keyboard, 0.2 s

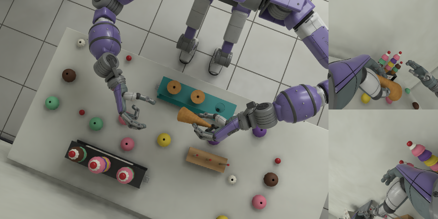R -62 1184 146, 93 0 -37, -37 0 -93, 69, tips 15 5 125, 24 89 126, 7 89 126, -10 40 66. L 116 1234 125, -83 38 40, 43 0 90, 24, tips 15 -27 124, 23 -66 125, 6 -66 125, -10 -42 56. Base. Camera 2256, 0 99 13, 100 0 0

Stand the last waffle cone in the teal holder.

R> x1 L> a29 r18 s5 i4 q1 j7 x15
